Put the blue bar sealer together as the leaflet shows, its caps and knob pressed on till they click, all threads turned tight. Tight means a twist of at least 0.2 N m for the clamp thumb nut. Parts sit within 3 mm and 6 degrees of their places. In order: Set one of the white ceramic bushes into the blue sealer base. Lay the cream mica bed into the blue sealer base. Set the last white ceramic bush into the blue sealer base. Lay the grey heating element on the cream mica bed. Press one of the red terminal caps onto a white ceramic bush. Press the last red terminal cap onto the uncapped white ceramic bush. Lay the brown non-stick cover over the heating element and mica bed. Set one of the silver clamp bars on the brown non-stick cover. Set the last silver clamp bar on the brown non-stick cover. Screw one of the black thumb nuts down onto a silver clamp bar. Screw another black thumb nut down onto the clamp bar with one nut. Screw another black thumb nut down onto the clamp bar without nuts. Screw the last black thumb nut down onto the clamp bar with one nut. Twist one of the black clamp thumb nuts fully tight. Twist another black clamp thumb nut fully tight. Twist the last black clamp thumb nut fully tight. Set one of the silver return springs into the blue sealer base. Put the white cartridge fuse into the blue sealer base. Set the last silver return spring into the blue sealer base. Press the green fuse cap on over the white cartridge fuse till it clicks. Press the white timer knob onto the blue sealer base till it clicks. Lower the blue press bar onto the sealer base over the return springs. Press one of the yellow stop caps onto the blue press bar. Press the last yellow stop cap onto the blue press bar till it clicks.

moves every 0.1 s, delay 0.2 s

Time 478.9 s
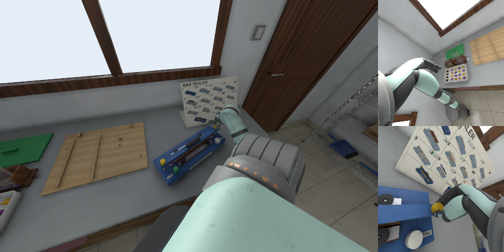C546 R543635380500600501505499600013t508528604i518554605m504553606e572618295 L374528221500600500579500439081t513510603i518411604m503410605e422504141 E448544

Rt500499500i497501500m501501500
Rt500499500i498502500m501502500
Rt500499500i499502500m500502500
Rt500498500i499502500m500503500
R501498499t502490500i500509500m500508500
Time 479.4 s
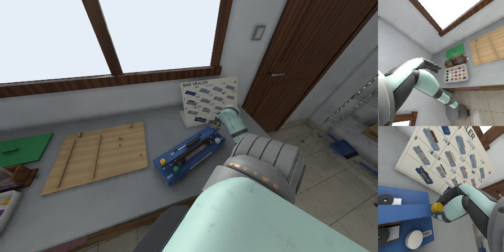C546 R543635381500600501505499600018t508525604i516557605m505556606e572618295 L374528221500600500579500439081t513510603i518411604m503410605e422504142 E448544

R500497499t503486500i502516499m500512499
R500491500t503482500i502520499m500515499
R500483500t502485500i503515499m500513499
R500471500t502490500i502507500
R500460500i502500500
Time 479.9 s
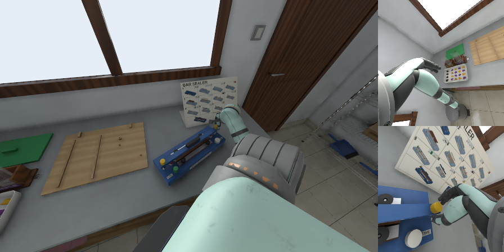C546 R543633381500600500505500600044t511513604i517571605m505567605e572617295 L374528221500600500579500439081t513510603i518411604m503410605e422504142 E448544

R500455499i501497500
R500456499i501497500
R501466500
R501479500
R500490500
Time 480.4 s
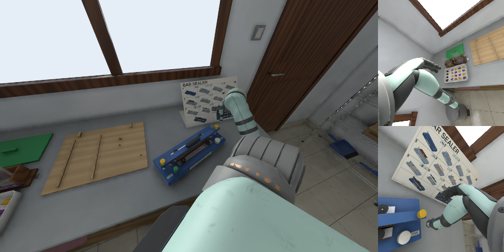C546 R543613380500600500505500600060t513503604i520576605m505576605e574612306 L374528221500600500579500439081t513510603i518411604m503410605e422504142 E448544

hold
R500498499
hold
hold
hold
